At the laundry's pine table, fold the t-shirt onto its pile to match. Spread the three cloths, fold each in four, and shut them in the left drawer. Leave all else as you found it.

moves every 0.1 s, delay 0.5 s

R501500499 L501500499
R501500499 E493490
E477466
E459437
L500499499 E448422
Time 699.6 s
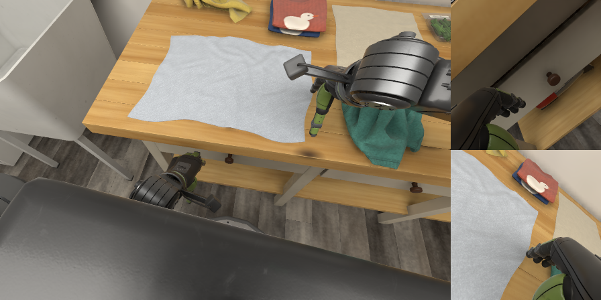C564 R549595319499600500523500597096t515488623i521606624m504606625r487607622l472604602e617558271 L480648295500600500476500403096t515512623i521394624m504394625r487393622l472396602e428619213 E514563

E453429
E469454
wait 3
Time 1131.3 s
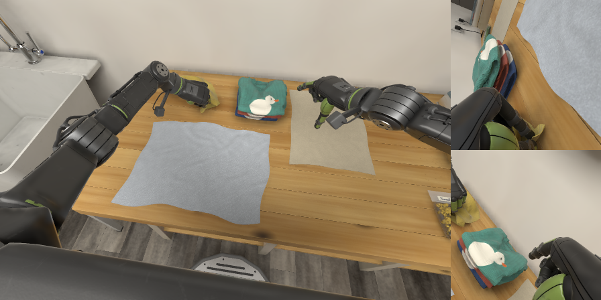C557 R558608355486593535465462586072t515488623i516606623m506543575r490540566l478539560e625567261 L479646394509588546402500519000t514463625i517449625m507456567r490460560l479460555e429590309 E508556

L499497498r499498499
L499492498
L498486498t503481493i503518492
L498480498t502486496i502513495
L498477498t502488497i502512496
L499476497500499499500
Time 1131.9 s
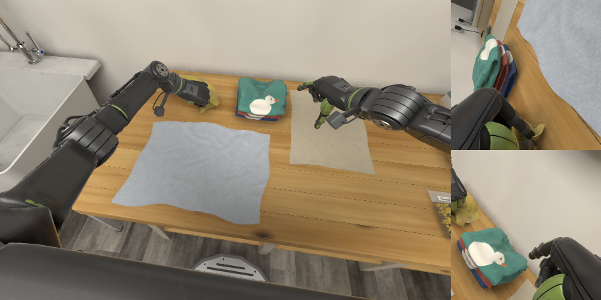C557 R558609355486593535465462586072t515488623i516606623m506543575r490540566l478539560e625567261 L479646394509588546402500519000t514463625i517449625m507455563r490458556l478458551e429590309 E508556

L498476497500498499500r500500501
L497476497499497498500m500500501
L497475498499495497500
L496475497499494496500e487493499
L495476497499494496500
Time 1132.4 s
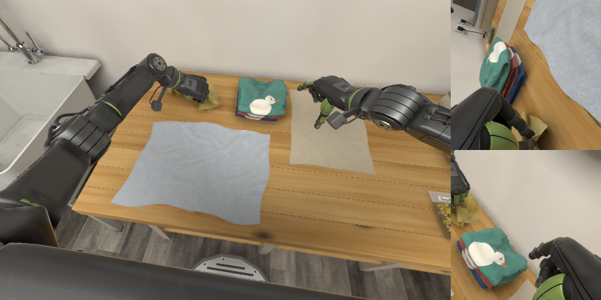C557 R558608355486593535465462586072t515488623i516606623m506543575r490540566l478539560e625567261 L479639394509588546402500519000t513463625i517449626m507455563r490457556l478458551e426589309 E508556

L495476496499494496500
L496477496499494496500
L495477496499494496500
L496476496499494495500
L496476496498493495500
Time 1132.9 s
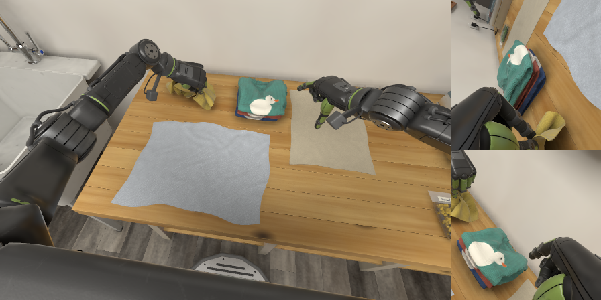C557 R558609355486593535465462586072t515488623i516606623m506543575r490540566l478539560e625567261 L477627393509589545401504512000t514463626i518449625m507455564r490457557l478458551e419586308 E508556

L497477495498493495500
L496476495498494494500
L496477494497494494500
L496478494497494494500
L497477494497494493500
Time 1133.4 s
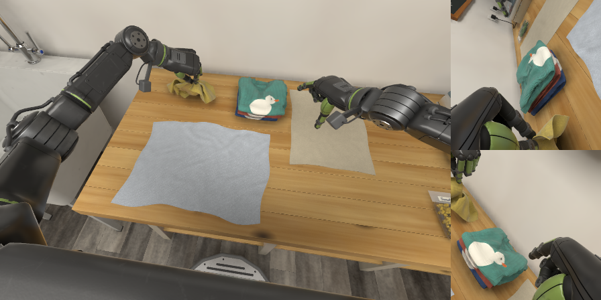C557 R558608355486593535465462586072t515488623i516606623m506543575r490540566l478539560e625567261 L475615391511589545401512500000t514463626i518449625m507455564r490457557l478458551e412583306 E508556

L497477494497494493500
L497477493497494494500
L497478493498494494500e490492497
L497480493498494494500e491494497
L498484494498496496500
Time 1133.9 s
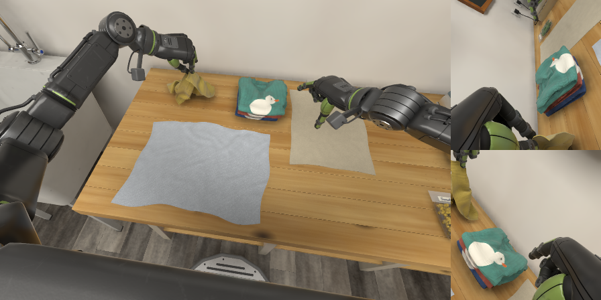C557 R558608355486593535465462586072t515488623i516606623m506543575r490540566l478539560e625567261 L473603389515590542403522488000t514463626i518450625m507455564r490457557l478458551e407581304 E508556

L499489495499497497500
L499492497
hold
L500498499
hold
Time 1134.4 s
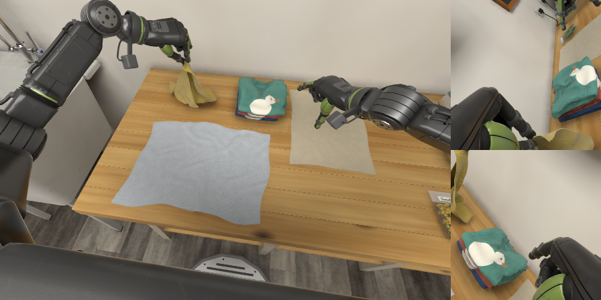C557 R558608355486593535465462586072t515488623i516606623m506543575r490540566l478539560e625567261 L472592386521589540409532475000t515463626i518450625m507455564r490457557l478458551e402579302 E508556

hold
hold
hold
hold
hold
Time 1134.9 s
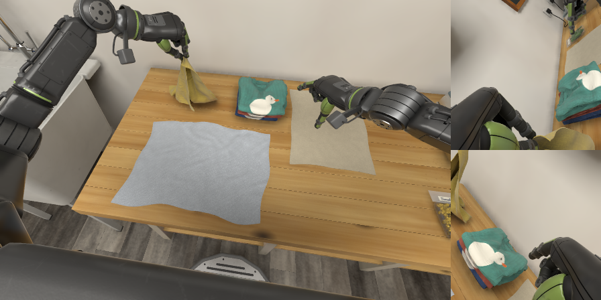C557 R558608355486593535465462586072t515488623i516606623m506543575r490540566l478539560e625567261 L472589385522589539410534473000t515463626i518450625m507455564r490457557l478458551e401578301 E508556

hold
hold
hold
hold
hold
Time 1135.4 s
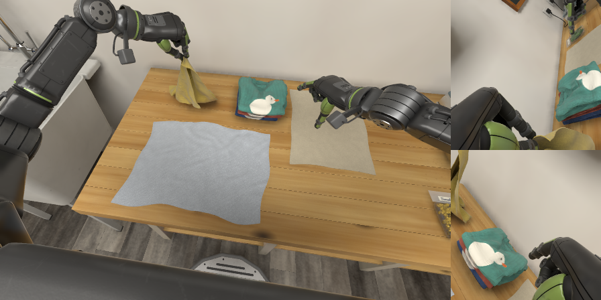C557 R558608355486593535465462586072t515488623i516606623m506543575r490540566l478539560e625567261 L472589385522589539410534473000t515463626i518450625m507455564r490457557l478458551e401578301 E508556

hold
hold
hold
hold
hold
hold
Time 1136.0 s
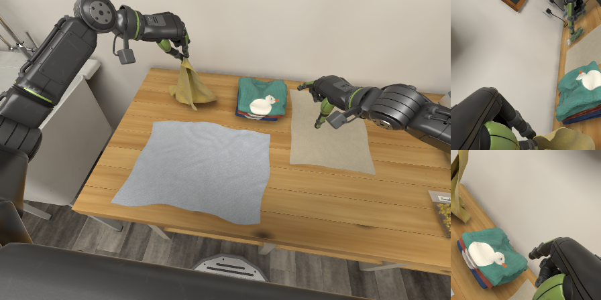C557 R558608355486593535465462586072t515488623i516606623m506543575r490540566l478539560e625567261 L472589385522589539410534473000t515463626i518450625m507455564r490457557l478458551e401578301 E508556

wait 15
R499498496t500505501i500496501 L500495498500500499500
R499498493501499500500t500516501i500481502 L500491497500499498500
R498497489502497501500t500516501 L501484496500498497500
R497496485503496501500t500512500i500486500 L502480495499498496500
R496495481503496502500t500513500i500488500 L503476493500498495500
R496496480503496502500t500503500i500498500 L503474491500498494500
R496495480503496501500t500514499i500488499m500500498r500501498l501500499 L504474491500498493500
R496495480503495502500t500504500i500496500m500500499r500501500 L505475490500498493500
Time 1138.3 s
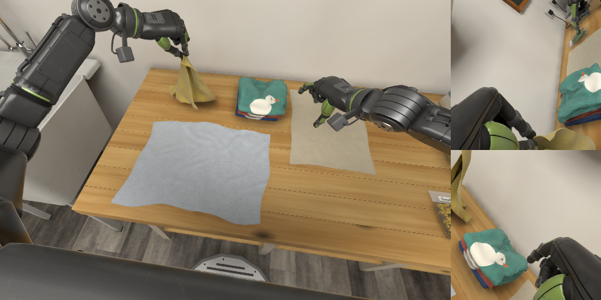C557 R557608354485592536464461585055t515499624i516593625m506543575r490540566l478539560e625567260 L472586385523589539411536472000t515463626i518450625m507455564r490457557l478458551e401578301 E508556

R496496482503495502500t500503500 L505477490500498494500
R496496482503495502500t500507499i500492499r501500500 L505478489499497494500
R496496482503496502500t501522496i502478495m501500497r500500497l500500498 L506480488499497494500
R496496483503496501500t500499500i500502500m500500501r500499500l500500501 L506482488500498494500
R496496484503496501500t500492501r500500501l500500501 L507483487500499495500
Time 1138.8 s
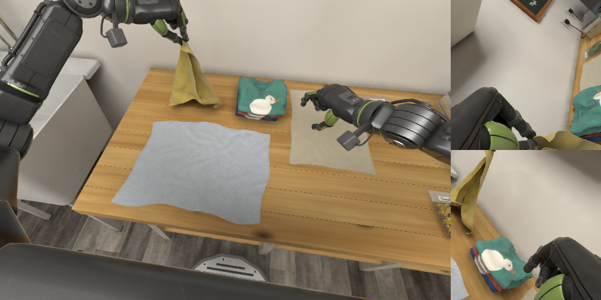C557 R555606344480590539459456580030t515515624i515577625m506543574r490540565l479539559e628566253 L474574381531586540416545468000t515463626i518450625m507455564r490457557l478458551e399576301 E508556

R495495485503496502500 L507484487500499496500
R495496485503496502500 L508484486500499496500
R495496484503496502500 L509485484500499496500t501487496
R495496485502497502500 L510485483500499496500
R494496486502497502500 L511485483500499496500e497495499
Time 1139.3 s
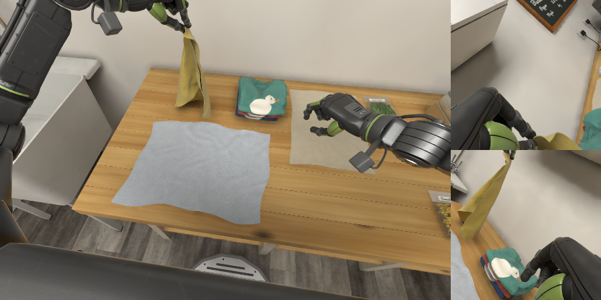C557 R553604335473586543454449573022t515521624i516572625m506543574r490540565l479539559e631565244 L478563375539583541424554464000t515463626i518450625m507455564r490457557l478458551e397574300 E508556

R493496486503497502500 L512486481500500496500
R494496487503497502500 L512487480500500496500
R493496487503496502500 L513489480500499496500
R494496488503496502500 L513489479500499496500
R493497488502497502500 L514490478500499496500
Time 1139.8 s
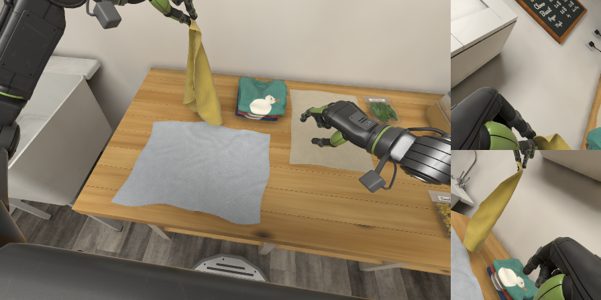C557 R550602328468583545452445568028t515516624i516576625m506543575r490540566l479539560e632565239 L483555368543580541428558462000t515463626i518450625m507455564r490457557l478458551e396573300 E508556

R493497488502497502500 L515490478500499496500
R494497490502497502500 L514492479500500497500
R495497492502497502500 L511494482500500498500
R496498494502498501500 L508496487500500498500
R497499496 L505498491500500498500
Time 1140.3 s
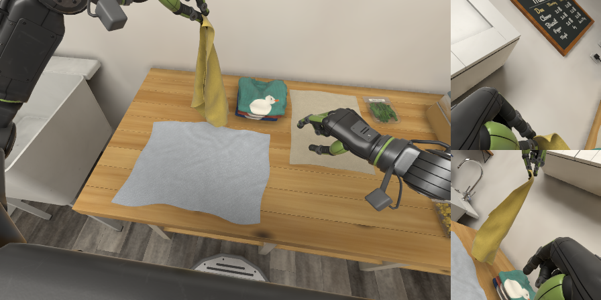C557 R547600322462580547449439562028t515516624i516576625m506543575r490540566l479539560e633565234 L490550358549577542433564461000t515463626i518450625m507455564r490457557l478458551e396572300 E508556

L502499495
R498499499500500501500
R499499499
hold
hold
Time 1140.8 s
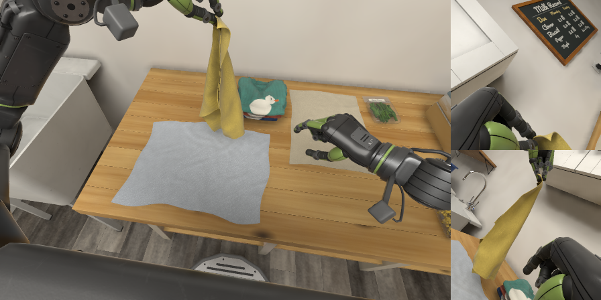C557 R544599318457577548448436557028t515516624i516576625m506543575r490540566l479539560e633566231 L496546350552574543437567461000t515463626i518450625m507455564r490457557l478458551e397573301 E508556

hold
hold
hold
hold
L500499498
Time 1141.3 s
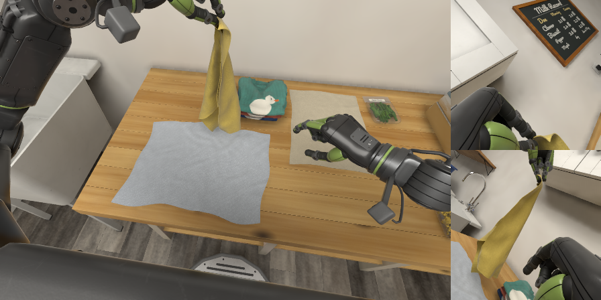C557 R544599318457577548449436557028t515516624i516576625m506543575r490540566l479539560e633566231 L497546349552574542437567461000t515463626i518450625m507455564r490457557l478458551e398573301 E508556

hold
hold
L499499499
hold
hold
